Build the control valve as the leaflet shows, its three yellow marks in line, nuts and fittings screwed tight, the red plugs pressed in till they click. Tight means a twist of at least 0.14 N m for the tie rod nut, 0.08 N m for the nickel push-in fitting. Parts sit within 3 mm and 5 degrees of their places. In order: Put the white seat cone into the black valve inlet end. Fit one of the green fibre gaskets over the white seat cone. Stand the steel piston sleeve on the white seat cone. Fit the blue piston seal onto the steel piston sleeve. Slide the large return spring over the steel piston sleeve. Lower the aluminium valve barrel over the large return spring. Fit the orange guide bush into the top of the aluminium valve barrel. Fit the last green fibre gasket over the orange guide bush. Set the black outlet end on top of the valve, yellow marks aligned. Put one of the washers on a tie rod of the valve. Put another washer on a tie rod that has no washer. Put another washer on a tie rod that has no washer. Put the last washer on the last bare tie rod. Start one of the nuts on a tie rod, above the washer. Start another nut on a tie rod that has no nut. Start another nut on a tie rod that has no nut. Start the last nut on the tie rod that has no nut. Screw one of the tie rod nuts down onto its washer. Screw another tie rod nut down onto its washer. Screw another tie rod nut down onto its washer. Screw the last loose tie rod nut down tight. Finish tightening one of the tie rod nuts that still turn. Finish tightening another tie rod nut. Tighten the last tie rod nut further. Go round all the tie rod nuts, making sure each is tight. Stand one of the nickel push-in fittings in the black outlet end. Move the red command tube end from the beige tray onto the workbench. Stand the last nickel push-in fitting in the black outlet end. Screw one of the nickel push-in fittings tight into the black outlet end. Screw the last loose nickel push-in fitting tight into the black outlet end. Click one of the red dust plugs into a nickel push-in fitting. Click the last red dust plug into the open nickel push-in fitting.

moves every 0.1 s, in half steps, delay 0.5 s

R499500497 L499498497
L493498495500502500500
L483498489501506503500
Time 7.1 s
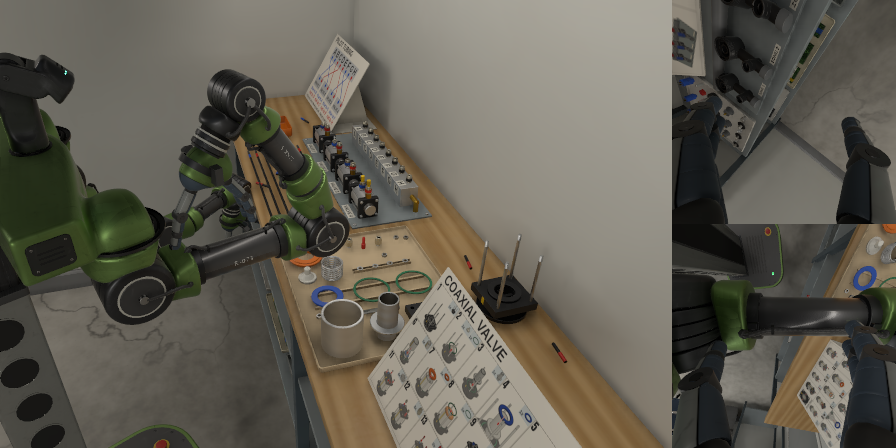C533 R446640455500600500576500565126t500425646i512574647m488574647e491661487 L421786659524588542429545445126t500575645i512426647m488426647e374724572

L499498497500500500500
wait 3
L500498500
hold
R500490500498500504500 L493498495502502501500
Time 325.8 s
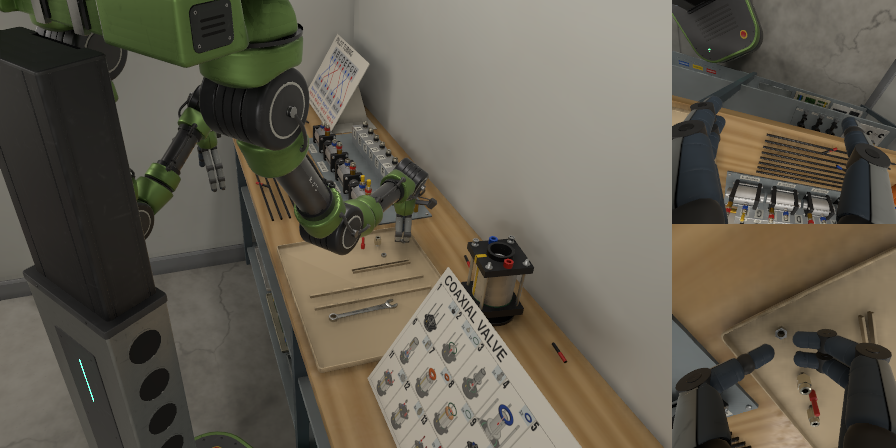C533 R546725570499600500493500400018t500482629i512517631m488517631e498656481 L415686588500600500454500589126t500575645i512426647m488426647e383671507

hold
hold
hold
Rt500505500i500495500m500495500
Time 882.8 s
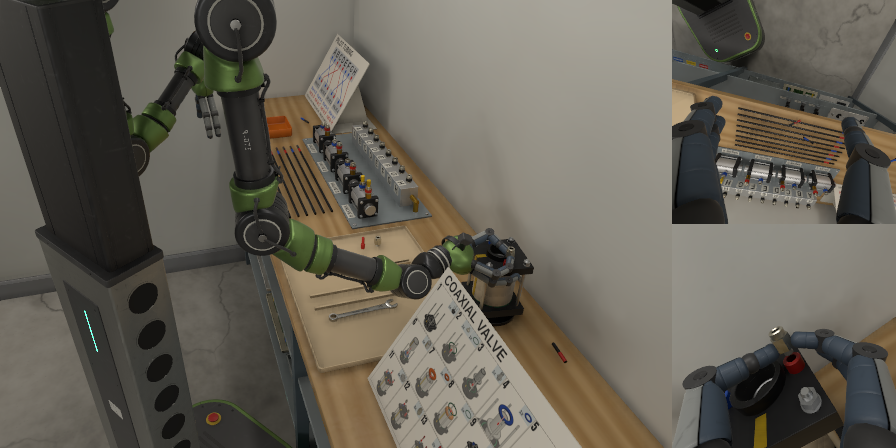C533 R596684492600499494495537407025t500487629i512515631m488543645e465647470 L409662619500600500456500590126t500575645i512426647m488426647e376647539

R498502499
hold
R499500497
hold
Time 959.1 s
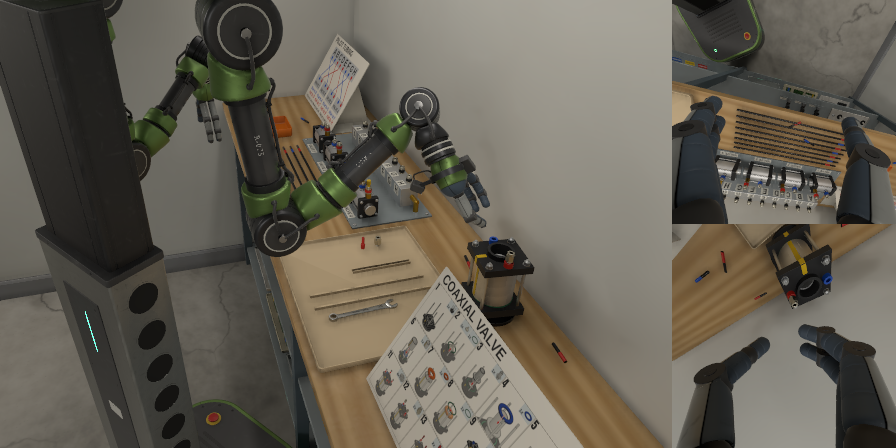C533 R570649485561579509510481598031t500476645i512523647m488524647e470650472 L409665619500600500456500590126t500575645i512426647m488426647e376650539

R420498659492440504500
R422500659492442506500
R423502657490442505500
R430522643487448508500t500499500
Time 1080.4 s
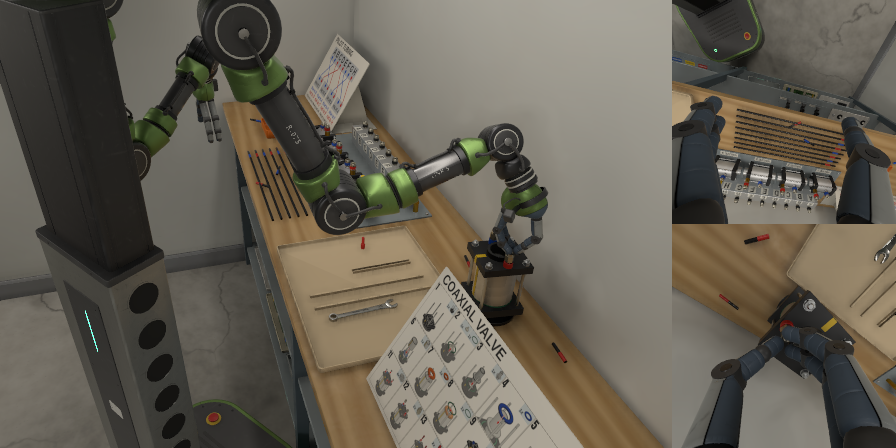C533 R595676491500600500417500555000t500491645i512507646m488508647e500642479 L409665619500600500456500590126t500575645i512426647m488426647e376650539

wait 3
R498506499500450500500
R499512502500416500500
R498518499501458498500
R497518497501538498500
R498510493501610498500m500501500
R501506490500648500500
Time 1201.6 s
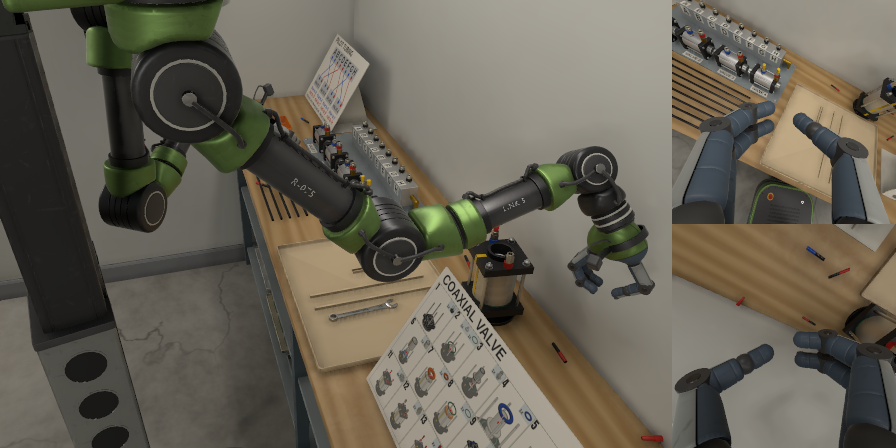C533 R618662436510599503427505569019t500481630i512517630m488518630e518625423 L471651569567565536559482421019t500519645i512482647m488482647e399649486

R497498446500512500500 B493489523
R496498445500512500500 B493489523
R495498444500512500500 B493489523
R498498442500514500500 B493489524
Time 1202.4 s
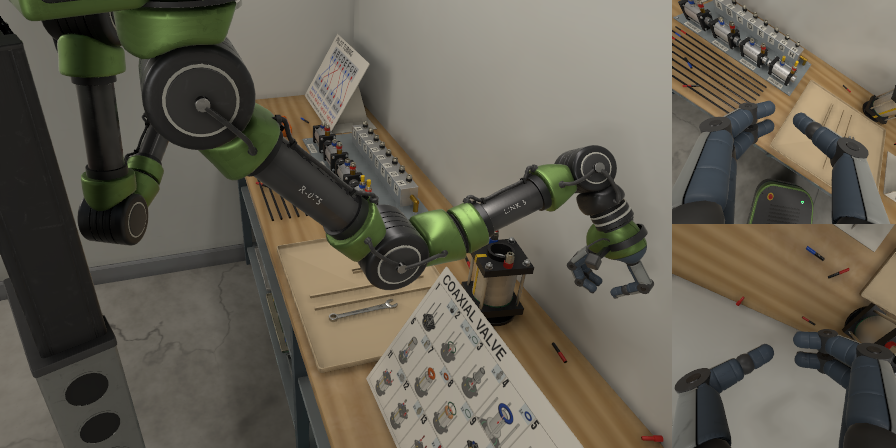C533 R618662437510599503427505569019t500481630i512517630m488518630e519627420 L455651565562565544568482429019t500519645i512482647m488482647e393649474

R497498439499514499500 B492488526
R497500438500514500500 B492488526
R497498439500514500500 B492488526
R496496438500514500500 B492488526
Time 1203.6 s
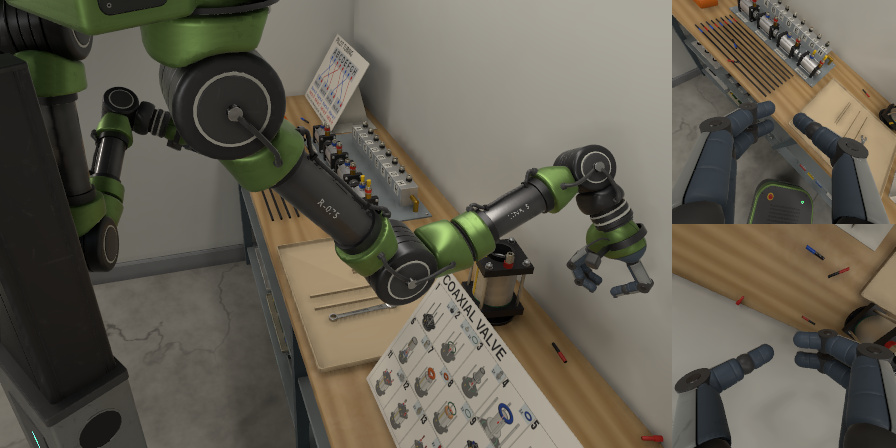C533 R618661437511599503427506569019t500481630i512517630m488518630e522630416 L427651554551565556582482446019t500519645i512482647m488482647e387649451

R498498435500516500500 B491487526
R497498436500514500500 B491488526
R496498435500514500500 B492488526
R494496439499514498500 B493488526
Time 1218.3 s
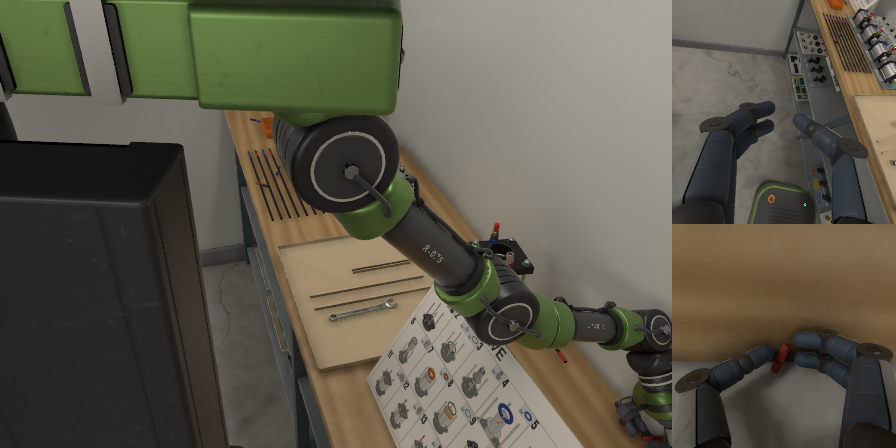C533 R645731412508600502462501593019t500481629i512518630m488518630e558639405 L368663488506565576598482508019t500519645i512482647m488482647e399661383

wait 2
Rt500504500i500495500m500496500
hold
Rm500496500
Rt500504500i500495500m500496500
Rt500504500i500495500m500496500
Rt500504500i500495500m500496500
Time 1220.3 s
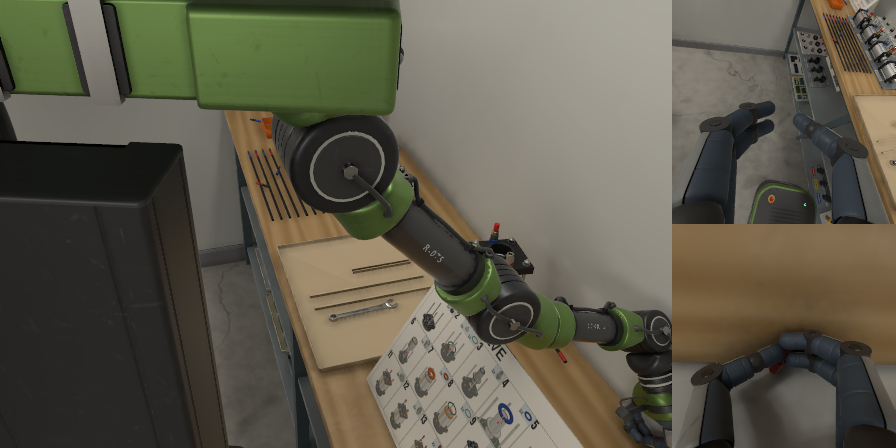C533 R645731412508600502462501593000t500492629i512505630m488508631e559639405 L368663488506565576598482508019t500519645i512482647m488482647e399661383

hold
hold
hold
hold
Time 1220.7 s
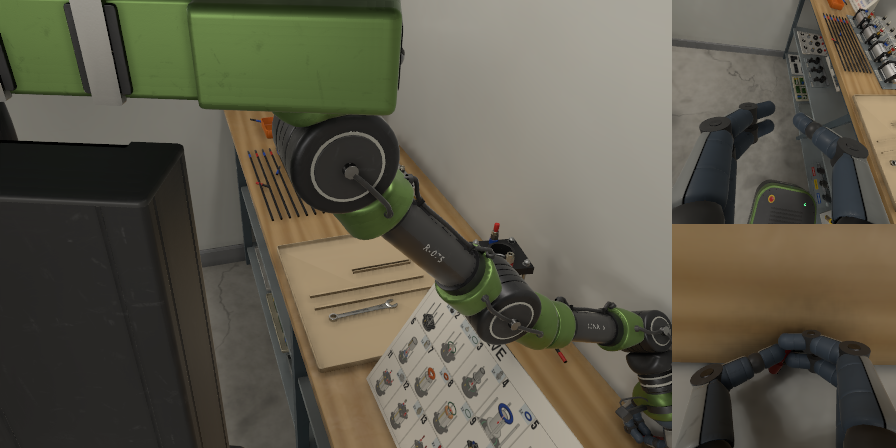C533 R645731412508600502462501593000t500492628i512503629m488508630e558639405 L368663488506565576598482508019t500519645i512482647m488482647e399661383

R497496498
R497494498
R497488498
R495482497
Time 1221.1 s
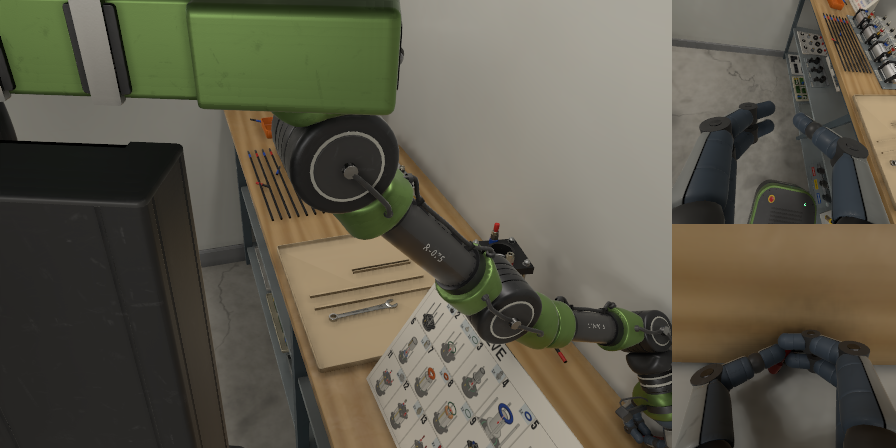C533 R645731412508600502462501593000t500493628i512503630m488508630e559639405 L368663488506565576598482508019t500519645i512482647m488482647e399661383

R497476498
R495472497
R495470497
R495472497
R497478498
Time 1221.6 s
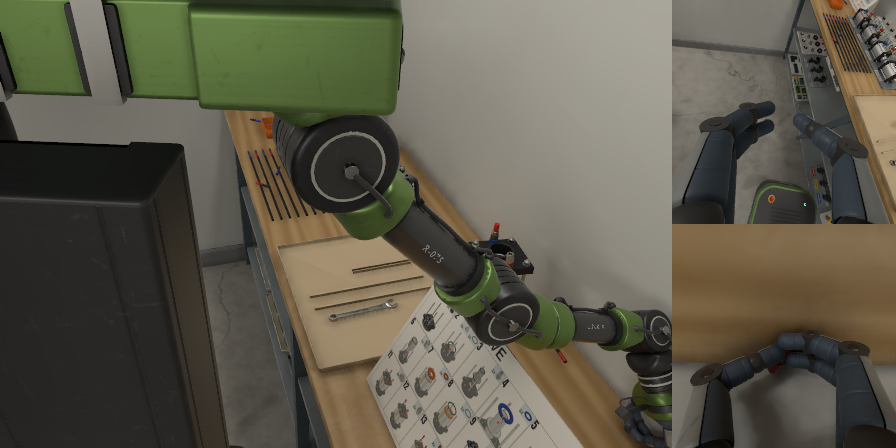C533 R645731412508600502462501593000t500492628i512503630m488508630e558639405 L368663488506565576598482508019t500519645i512482647m488482647e399661383

hold
hold
hold
hold
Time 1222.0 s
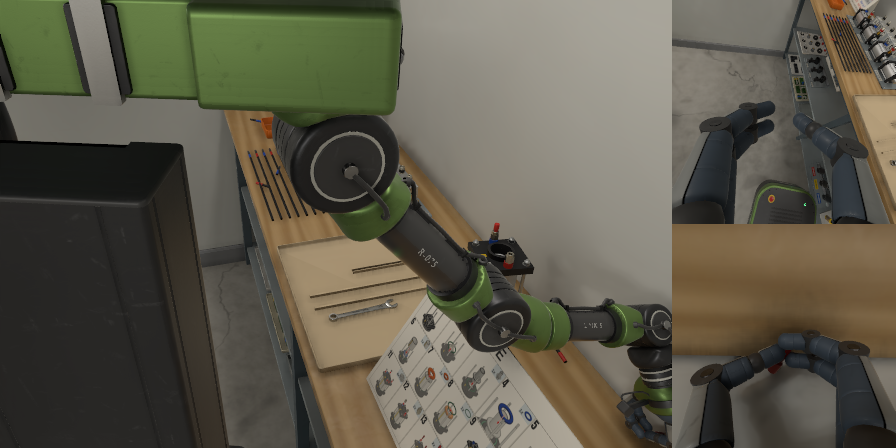C533 R645727412508600503462501593000t500492628i512503630m488508630e555642404 L368663488506565576598482508019t500519645i512482647m488482647e399661383

R498490499 Lt500502500i500498500m500498500
R499480497
R497462498 Lt500502500
R497442498
R496416500
R496398500
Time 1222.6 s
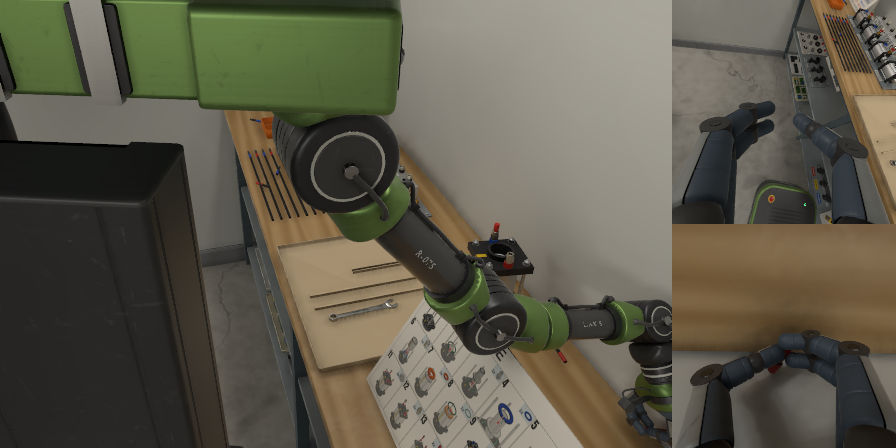C533 R644725412508600502462501593000t500492628i512503630m488508630e554643404 L368663488506565576598482508019t500519645i512482647m488482647e399661383

R495384501t500501501
R493376500
R492372502 L503500502501502498500
R492372502 L511502509502504497500
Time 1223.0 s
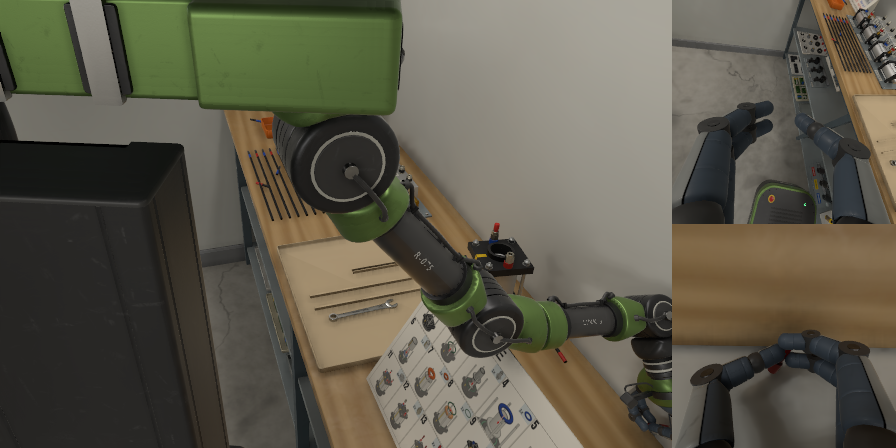C533 R645722412508600502462501593000t500492628i512503630m488508630e552644403 L368663488506565576598482508023t500521645i512480647m488480647e399661383

R488378512505504496500m500495497 L517502515503506495500
R484390523509512489500 L524504519504508493500
R472414546520526479500 L535506528508510491500
R462440568533540468500 L546508537510514487500
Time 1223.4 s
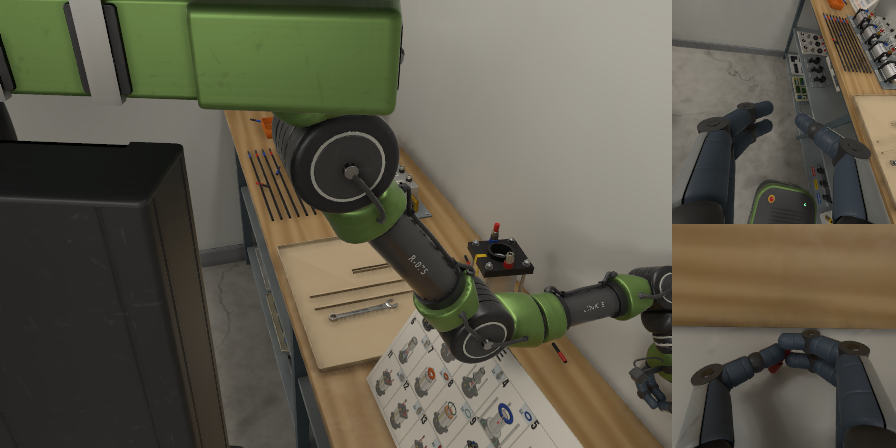C533 R644706412509600503462501593000t500492629i512503630m488508631e549646403 L368663488506565576598482508023t500521645i512480647m488480647e399661383

R455460587546550462500 L556508543512516484500
R449472598555556458500 L561508546513518482500
R447476604562556458500 L567508547511518481500
R446480605567556461500 L573510546512518479500
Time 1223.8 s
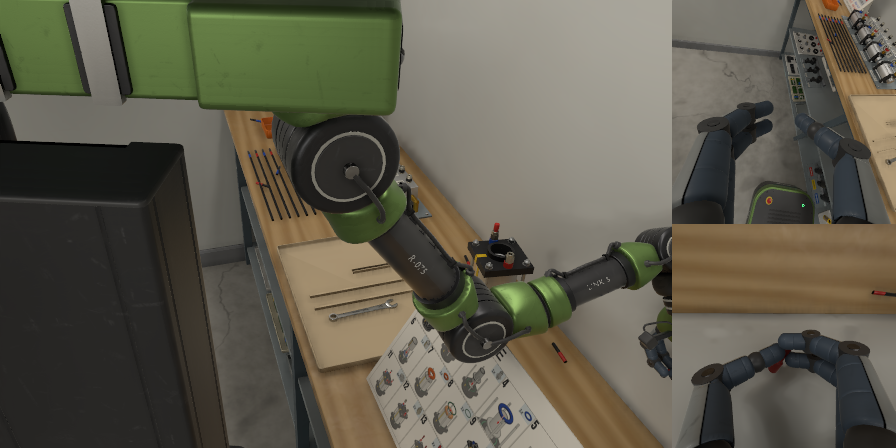C533 R643685414511599504464500593000t500492629i512503630m488508631e549646403 L371663490509564577598480505024t500521645i512480647m488480647e399661383

R449480605573552464500 L577510546511518478500
R448482606576550466500 L581510544511518478500
R448482606581546469500 L582512542509516477500
R444482606583540475500 L583514540507516476500
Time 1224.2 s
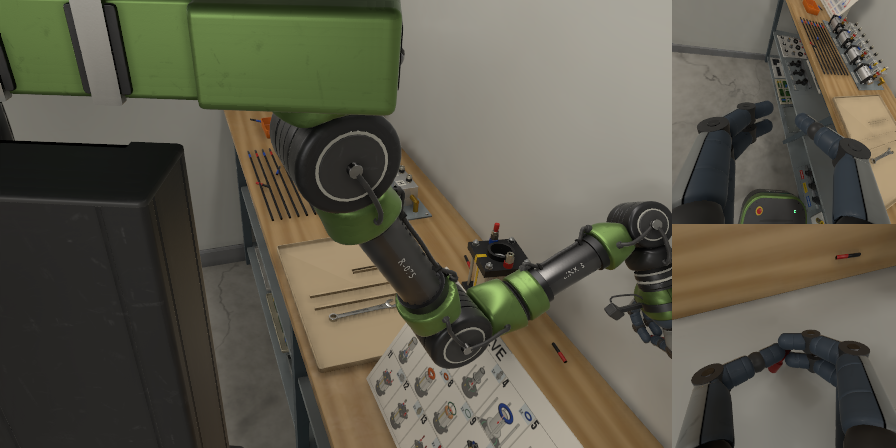C533 R638677426532593519485486598000t500492629i512503630m488508631e541651404 L379664497519558579596473497024t500521645i512480647m488480647e396661384

R433482604580534487500 L585514537506514478500
R421484602574528505500 L586514535504514477500
R401486599566522526500 L588516532503514479500
R388488598558516544500 L589518530502512478500
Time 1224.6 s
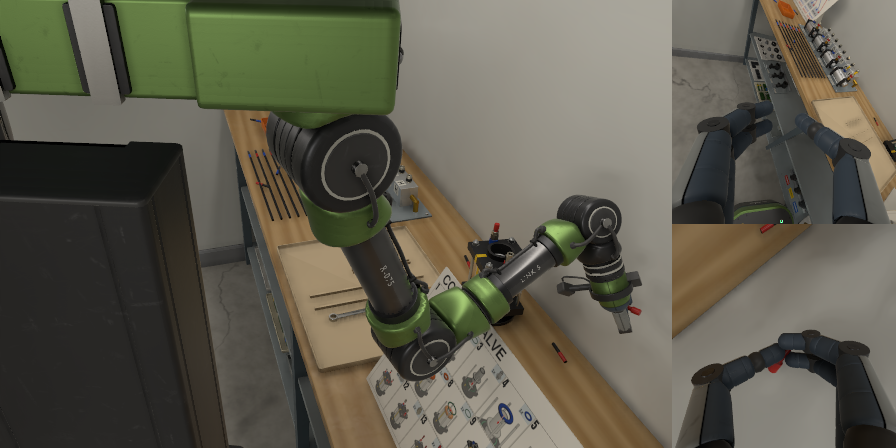C533 R631674443557573536506452588000t500492629i512503630m488508631e528657403 L391666504532551580592464486024t500521645i512480647m488480647e393662386

R376490598551512556500 L590518526502512478500
R372490598546510563500 L590520521499510478500
R367490598543510565500 L591522519499510478500
R367490598541510569500 L590524517498510480500
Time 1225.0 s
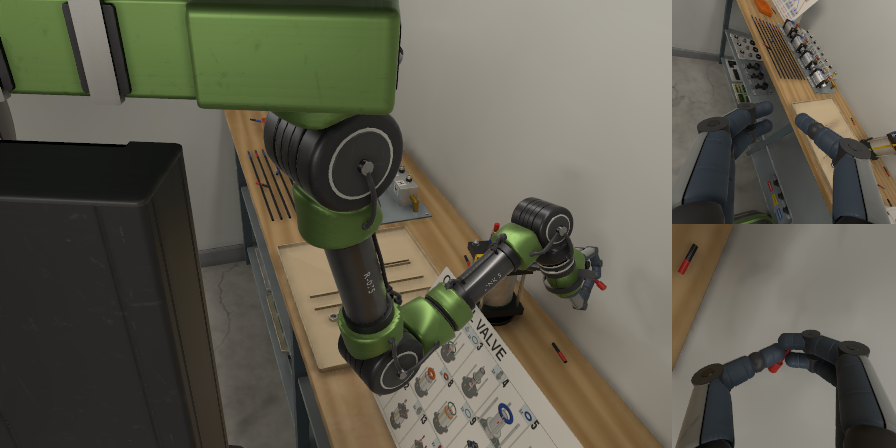C533 R621671460572549549515420558000t500492629i512503630m488508631e516660399 L405668511544544578586454478024t500521645i512480647m488480647e390662389

R367490598540512570500 L590526514495508481500
R368490596538512569500 L590528509494508483500
R369492594535512570500 L592530506491506483500
R369496590530512571500 L591532503491506483500
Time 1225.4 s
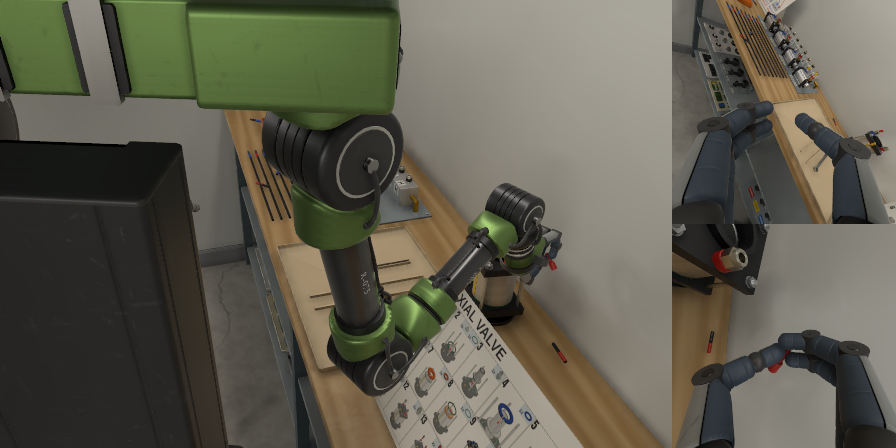C533 R604670476565551557540414531000t500492629i512503630m488508631e513661400 L419671515554538575578444472024t500521645i512480647m488480647e389663393

R372512577515512572500 L591534501490506485500
R377528562501512573500 L588536497489506487500
R381548543485510572500 L587538494488506488500
R386560532476508572500 L585540490487504490500
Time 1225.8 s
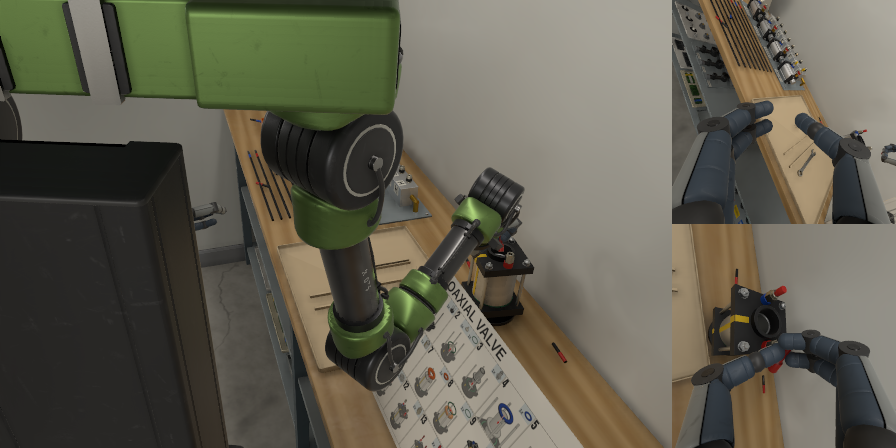C533 R583669491550558565570429510000t500492629i512503630m488508631e512661402 L433675518561534572571436470024t500521645i512480647m488480647e388663397

R386568523467506571500 L583540489487504490500
R387572521463506569500 L582542484486504492500
R388574519461508570500 L580544480485504494500
R388574519459508569500 L579546477484504495500
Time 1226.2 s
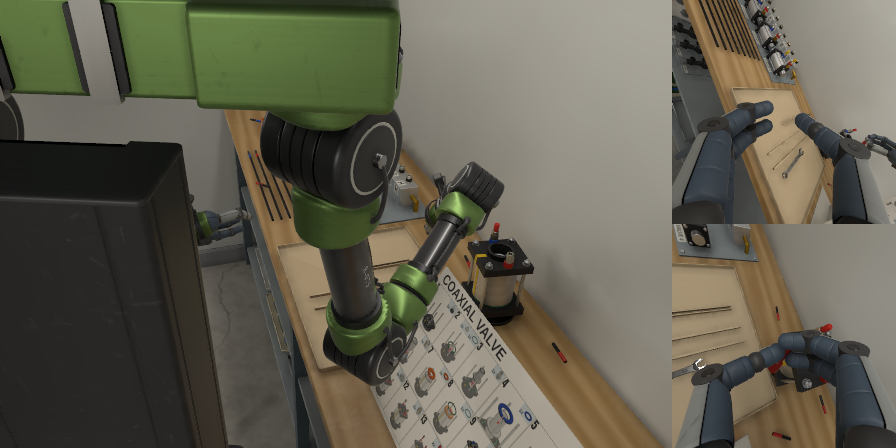C533 R565670503534564569589455498000t500492629i512503630m488508631e511660404 L446679519565532569565430471024t500521645i512480647m488480647e389662401

R388574519458508566500 L578548474484502495500
R388574519455508564500 L577548472483502497500
R388576519453510563500 L575548468485504498500
R388576519451510562500 L572548466484504500500
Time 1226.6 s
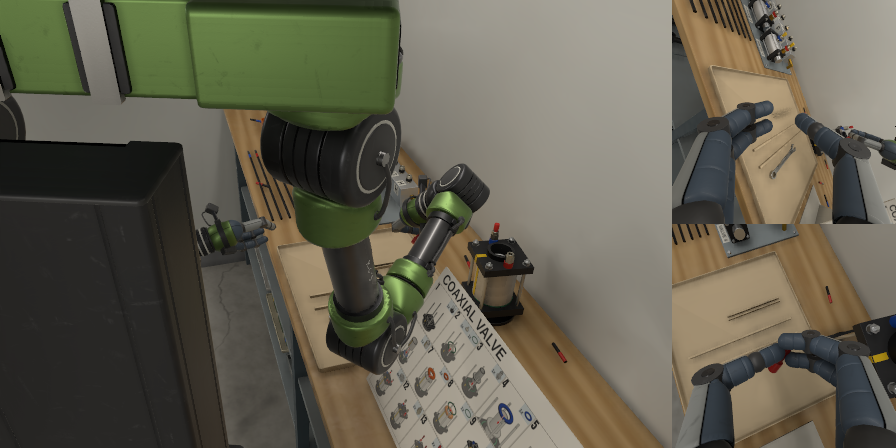C533 R545681509506583556600495496000t500492629i512503630m488508631e513659409 L461686517569533564560424475024t500521645i512480647m488480647e390662404

R391576519453510558500 L567550466486504501500
R401574518457508553500 L563548465486502501500
R421572511465506542500 L553542469487502502500
R445566507475504530500 L542534472490502501500
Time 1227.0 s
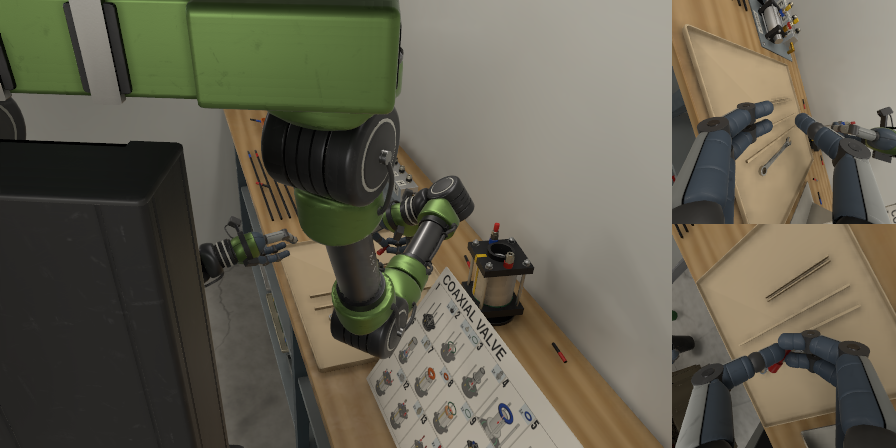C533 R527693512477590536595529488000t500492629i512503630m488508631e514657415 L474694514571536561557420481024t500521645i512480647m488480647e393662407

R468554502486504515500 L532526477492502502500
R484538500 L526520480
R492522498 L517512487
R497510498500500500500 L508506491497500501500
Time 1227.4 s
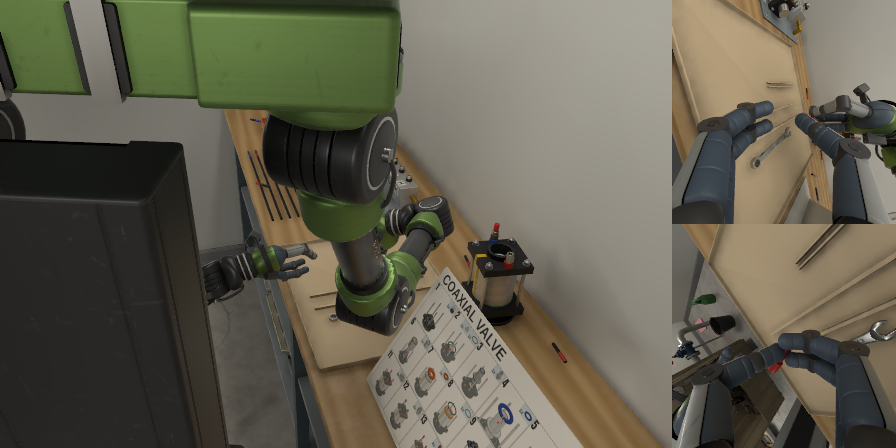C533 R510705515450585516581552473000t500492629i512503630m488508631e516654424 L485702509572541556557419486024t500521645i512480647m488480647e396661410

hold
L499500497
hold
hold
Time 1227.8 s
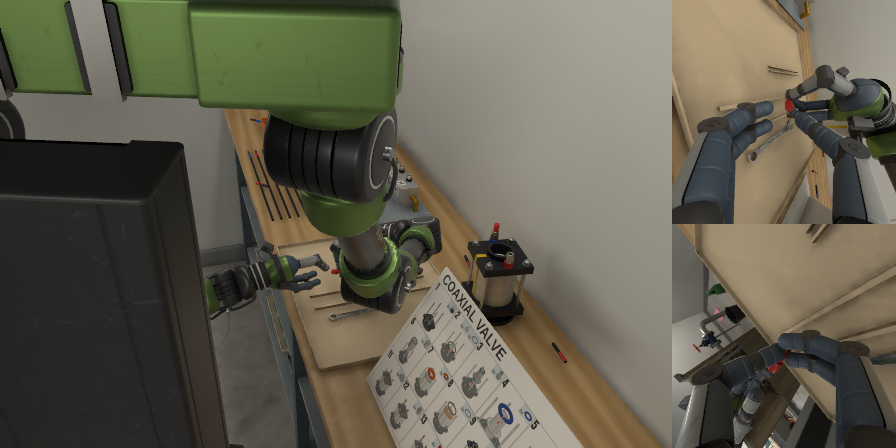C533 R503714516439579507573559466000t500492629i512503630m488508631e517650431 L491707506572544554558419490024t500521645i512480647m488480647e398661411

hold
hold
hold
hold
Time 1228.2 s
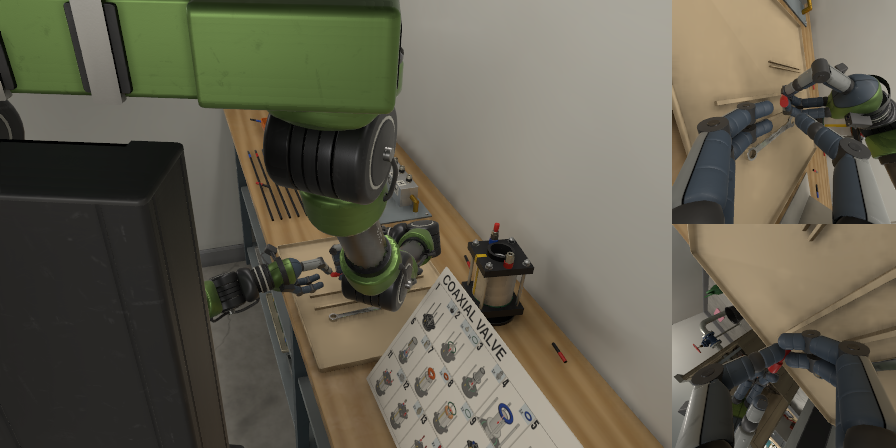C533 R503716516439579507573559466000t500492629i512503630m488508631e517650432 L492708505572545553558419491024t500521645i512480647m488480647e398661411

L497498498
L496498500
hold
L496498500
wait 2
L503502499502498501500
L510504503503496499500
L518510509503494499500
L526514515503494499500
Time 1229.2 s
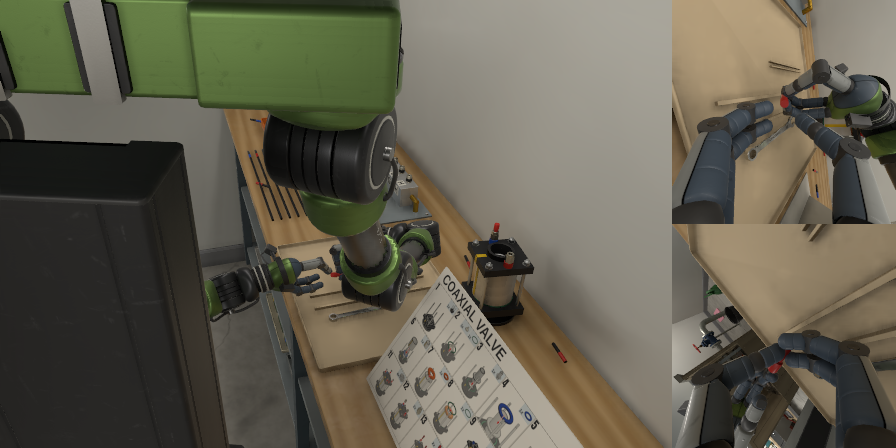C533 R503716516439579507573559466000t500492629i512503630m488508631e517650432 L492708505572545553558419491024t500521645i512480647m488480647e398661411

L531516518502496501500
L530516520
L523514516
L516510512
hold
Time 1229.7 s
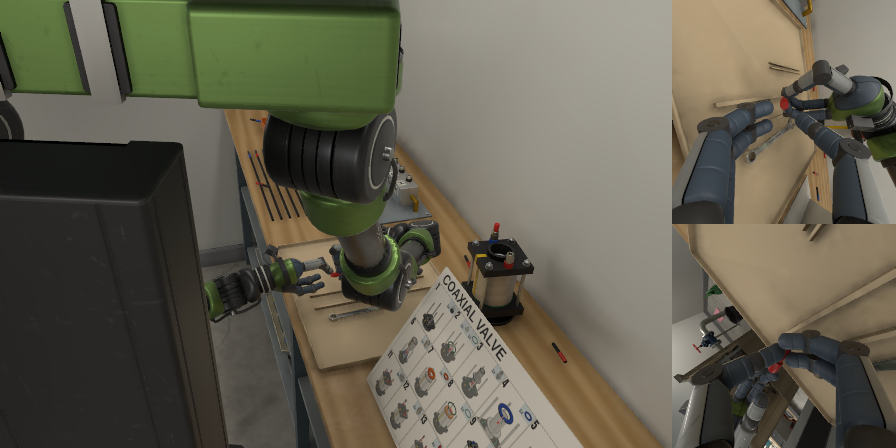C533 R503716516439579507573559466000t500492629i512503630m488508631e517650432 L493709505571545555558419491024t500521645i512480647m488480647e399661412

hold
hold
hold
hold
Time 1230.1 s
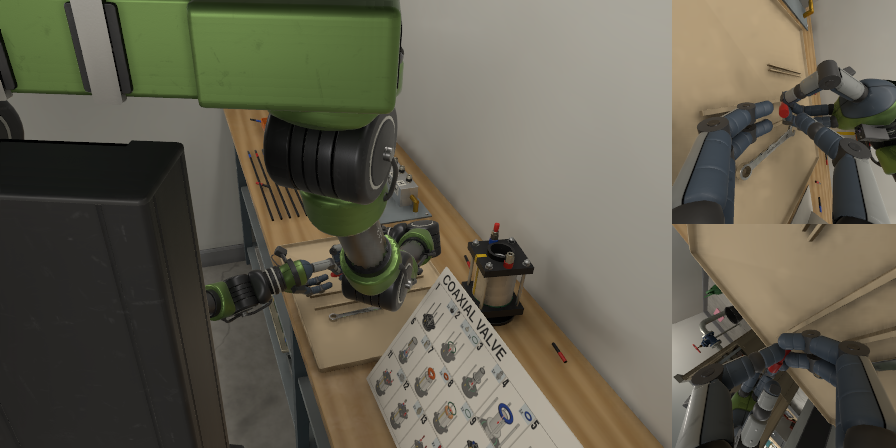C533 R503716516439579507573559466000t500492629i512503630m488508631e517650432 L498711509570545556558419492024t500521645i512480647m488480647e404659417

L498498499t500495500i500505500m500505500
hold
Li500505500m500505500
Lt500495500i500505500m500505500
Lt500495500i500505500m500505500
Lt500495500i500505500m500505500
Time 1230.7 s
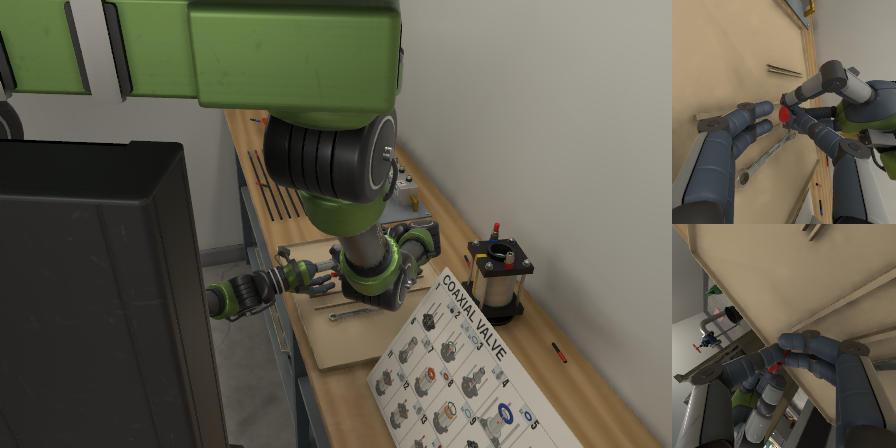C533 R503716516439579507573559466000t500492629i512503630m488508631e517650432 L499712510570545556559419492024t500521645i512480647m488480647e405658419

Lt500495500i500505500m500506500
Lt500501500i500501500m500506500
Lt500501500m500506500
Lt500496499i500504499m500502499
